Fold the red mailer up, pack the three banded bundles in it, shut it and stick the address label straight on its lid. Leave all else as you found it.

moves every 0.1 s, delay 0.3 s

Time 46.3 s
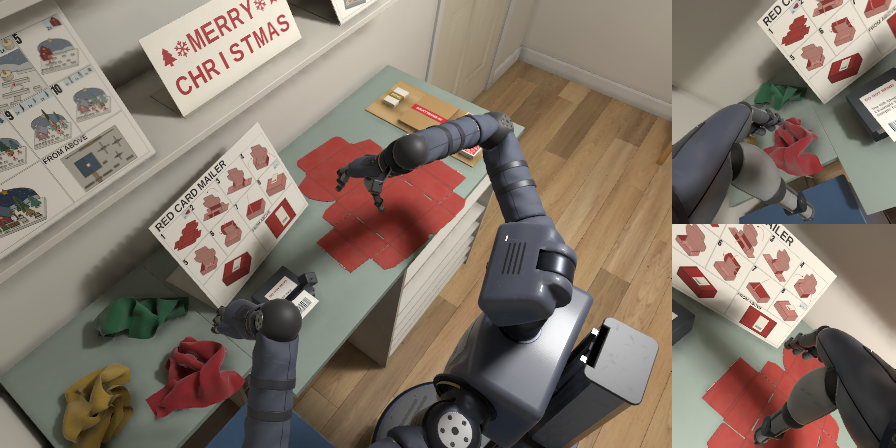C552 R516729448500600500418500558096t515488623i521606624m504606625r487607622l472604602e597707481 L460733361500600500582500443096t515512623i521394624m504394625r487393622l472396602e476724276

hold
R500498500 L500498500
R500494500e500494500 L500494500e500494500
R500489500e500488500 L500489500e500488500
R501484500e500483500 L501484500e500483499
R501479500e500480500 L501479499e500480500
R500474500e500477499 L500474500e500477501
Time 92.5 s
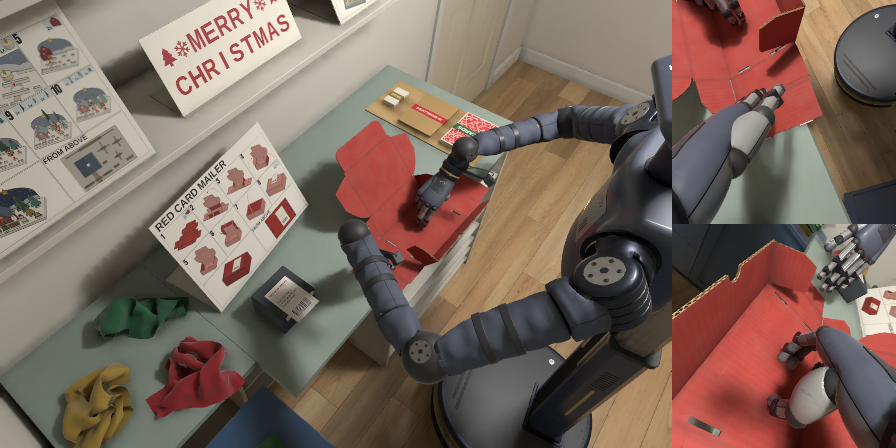C552 R570790481487599508437498423042t514523623i523581625m506579625r490541565l479540559e665735522 L519778416486592464453462421030t555396574i527357597m504346602r483358601l461379588e543720344

L465515526507498500500
L473515527508499499500
L484514529510500500500
L502514529512502500500
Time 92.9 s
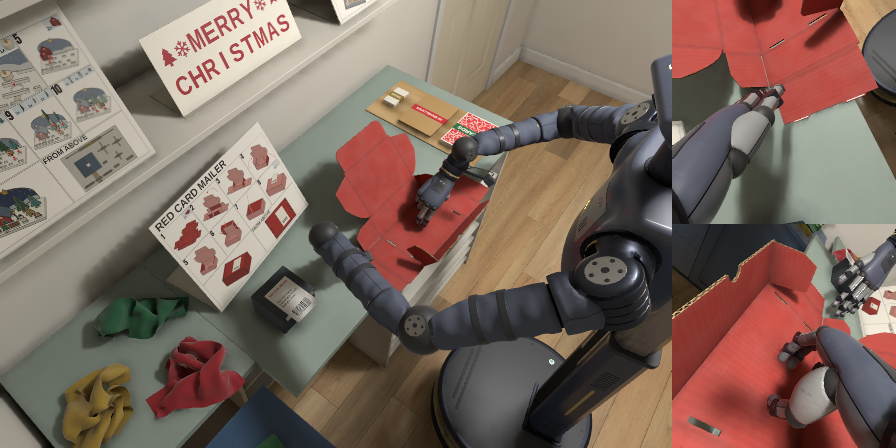C552 R570790481487599508437498423042t514523623i523581625m506579625r490541565l479540559e664735522 L503785426489596473456471415030t555396574i527357597m504346602r483358601l461379588e543722358

L517512524512503500500
L524507507507502501500
L524499490501500501500e502510461
L523491483495499501500e498500463
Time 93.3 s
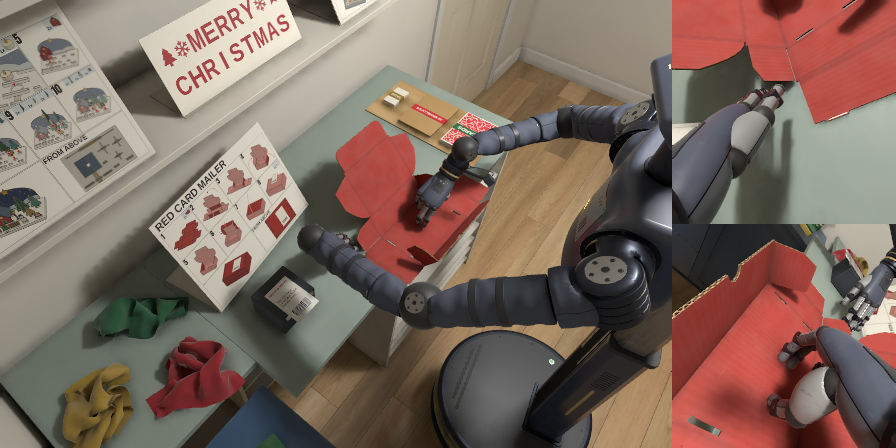C552 R570790482487599507437498423042t515523623i523581625m506579625r490541565l479540559e664735522 L500791438490599489454485412030t555396574i527357597m504346602r483358601l461379588e545723371

L523485484490497502500
L524481489487494502500l500501501
L527478494486492502500l499498497
L529477497485490502500
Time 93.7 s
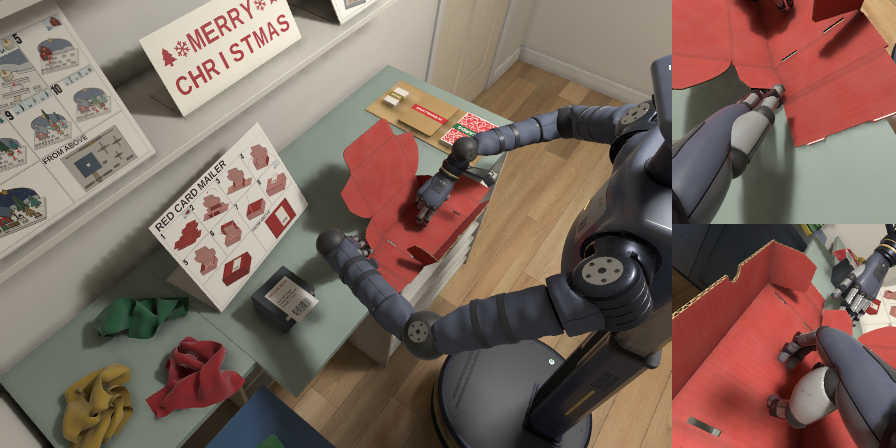C552 R570790481487599508437498423042t514523623i523581625m506579625r490541565l479540559e664735522 L510789434487598487455483412030t555396574i526357597m504346602r483358601l461379588e546727358

L530478500486488502500
L533484505491485501500
L535491509496483500500i501499499
L535496511499482499500i502499499l500498497
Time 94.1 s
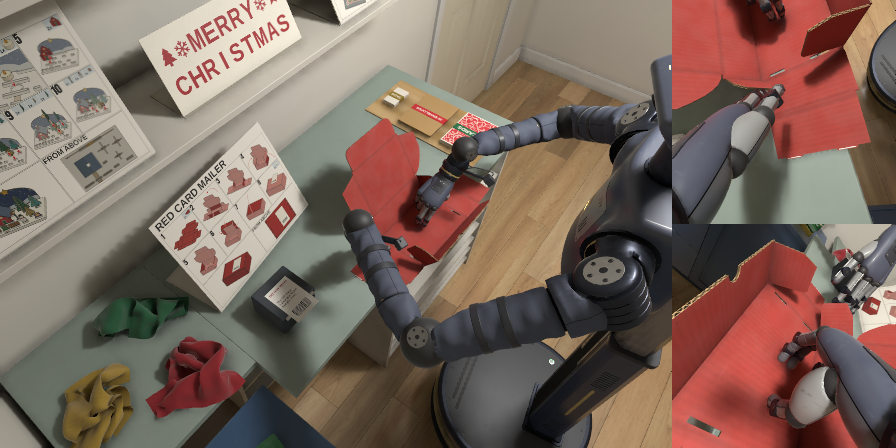C552 R570790481487599507437498423042t514523623i523581625m506579625r490541565l479540559e664735522 L522779429486593466468463413030t555396574i526357597m504346602r483358601l460380588e544723352

L533498514500481499500
L530501517500481499500
L527503520499481500500
L526504520499481500500
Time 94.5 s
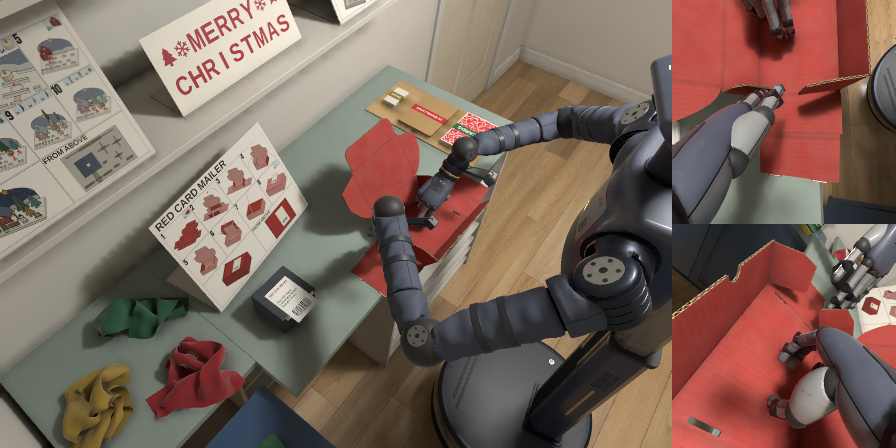C552 R570790481487599507437498423042t514523623i523581625m506579625r490541565l479540559e664735522 L537775432496591458491458410030t555396574i527357597m504346602r483358601l460379588e544724353

L523505521500482499500
L517508522500484499500i499500500m501500500
L512511524500486500500
L509513524500487500500m502500500
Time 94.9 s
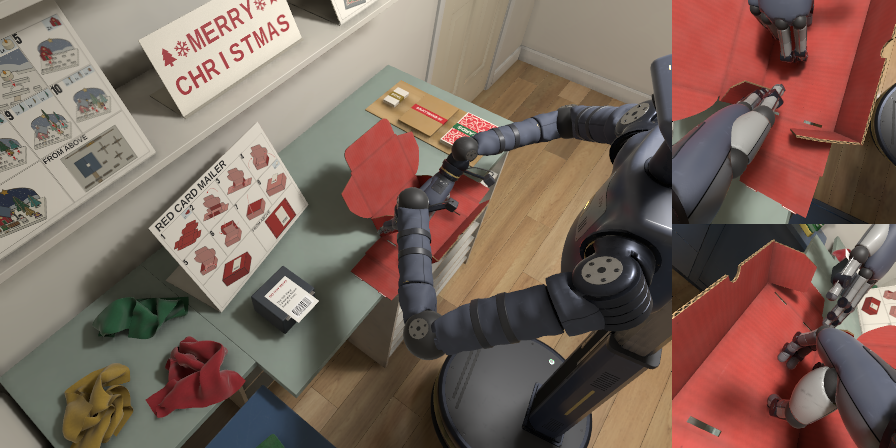C552 R570790481487599507437498423042t514523623i523581625m506579625r490541565l479540559e664735522 L550776440508591458518458411030t555396574i528356596m503347602r483358601l461380588e546728358

L507511522500488500500
L504507513500493500500m502499499
L498501503500499500500m501499499
L490492491500505500500
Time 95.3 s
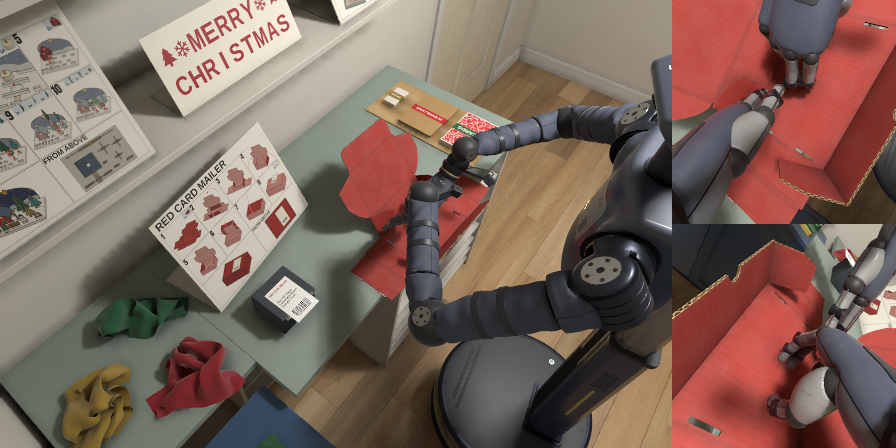C552 R570790481487599507437498423042t514523623i523581625m506579625r490541565l479540559e664735522 L556780449517591461536458417030t555396574i527356597m504347602r483357601l461380588e550733367

L481484483500510500500
L474483477500510500500e487484475
L471486473501508500500m499500499
L469491467503505501500m499500500
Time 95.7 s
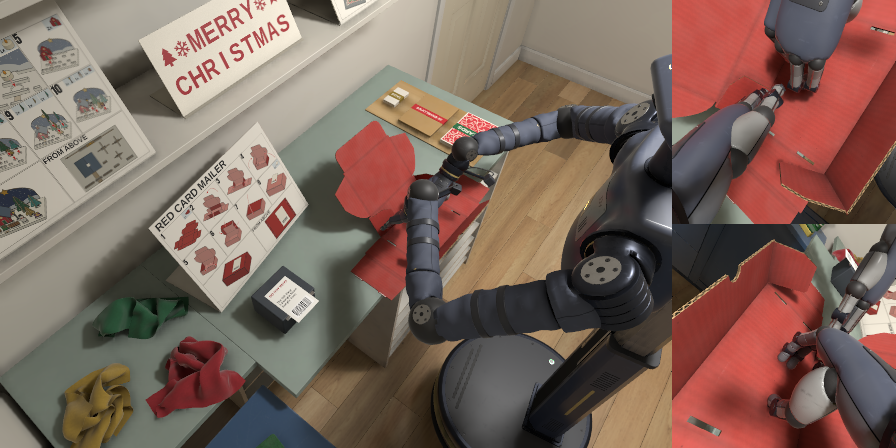C552 R570790482487599507437498423042t514523623i523581625m506579625r490541565l479540559e664735522 L554778448516591461535458416030t555396574i527356597m506347602r483357601l461380588e550733368

L471495461506502502500
L482500454510497503500
L498505452512494504500
L515514457512493505500
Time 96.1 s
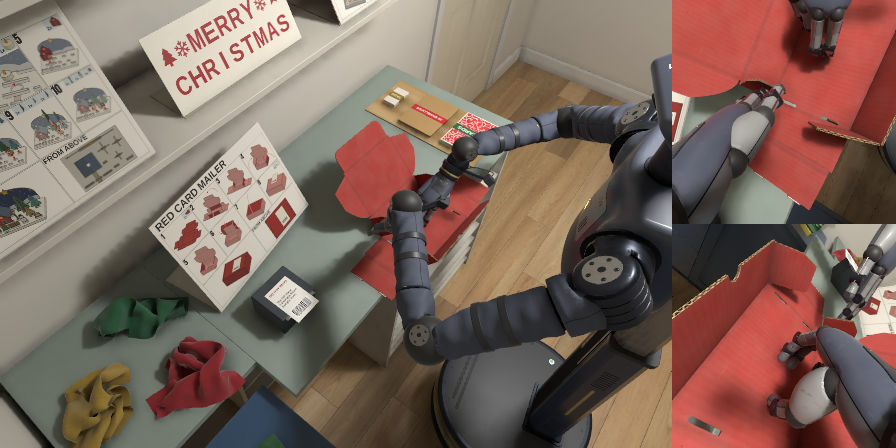C552 R570790482487599507437498423042t514523623i523581625m506579625r490541565l479540559e665735522 L541773435511593464527462412030t555396574i527356597m505346601r483357601l461379588e546727355

L526521463511494505500
L531525467511494505500
L532526468511494505500
L532527468511495504500
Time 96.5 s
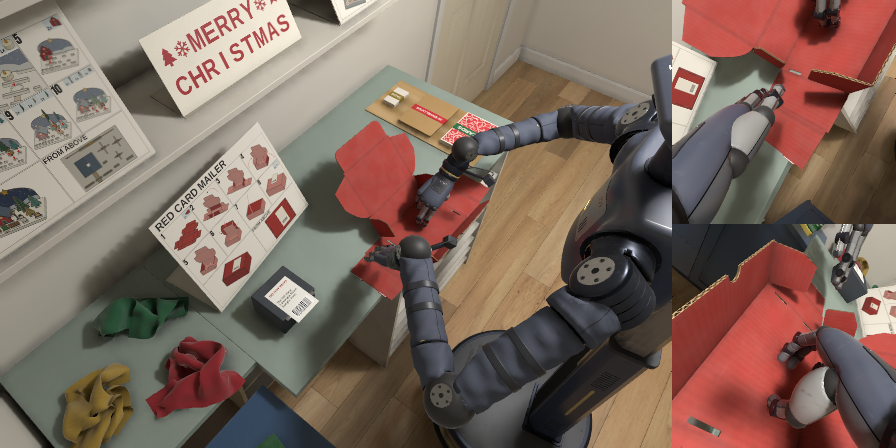C552 R570790481487599508437498423042t514523623i523581625m506579625r490541565l479540559e664735522 L543777416506598481536480409030t555396574i527356597m505346602r483357601l461379588e553726326

L531527467511495505500
L531526468511494505500
L529523471510495504500
L518515483506498503500
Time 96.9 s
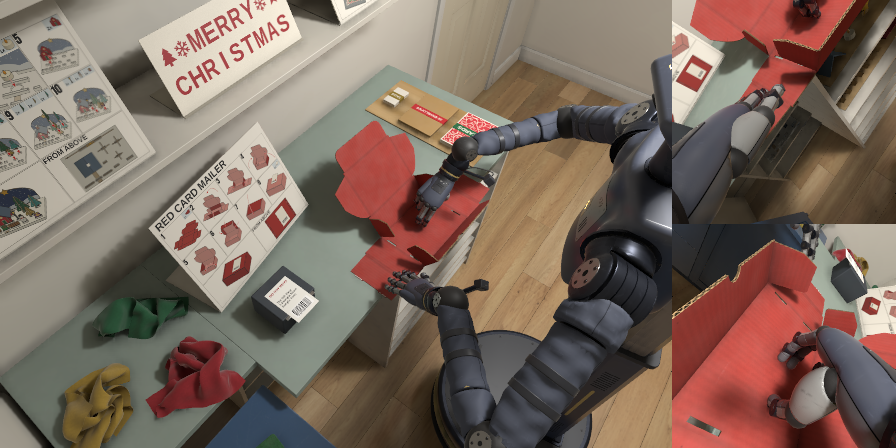C552 R570790481487599507437498423042t514523623i523581625m506579625r490541565l479540559e664735522 L556788402500600499545499411030t555396574i527356597m505346602r483357600l461379588e567723304

L506506495l500501501
R503511505 Ll499498497
L499501502
L500504502499499499500
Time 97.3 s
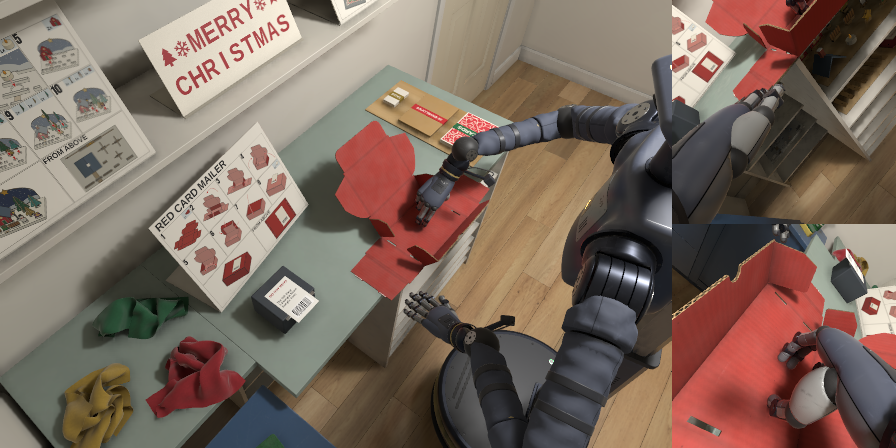C552 R570790481487599508437498423043t514523623i523581625m506579625r490541565l479540559e664735522 L566795392494599511549513414030t555396574i527356597m505346602r483357600l461379588e580718292

L502520504500495499500e506517506
L503534508500491500500
L499529513500492500500l500498497
L493516515499494500500
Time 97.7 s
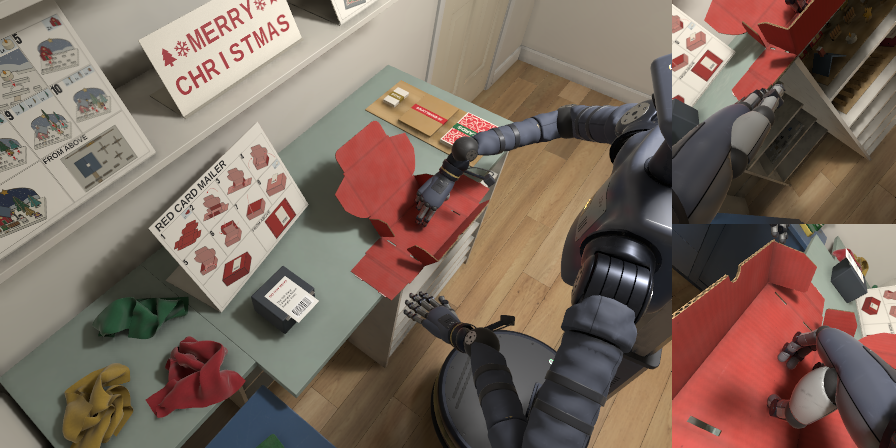C552 R570790482487599508437498423043t514523623i523581625m506579625r490541565l479540559e665735522 L566797392494599511550512414030t555396574i527356597m505346602r483357600l460379588e580719292

L487505517499496500500
L485501518500496500500
L484499518500496500500
L485497517500497500500
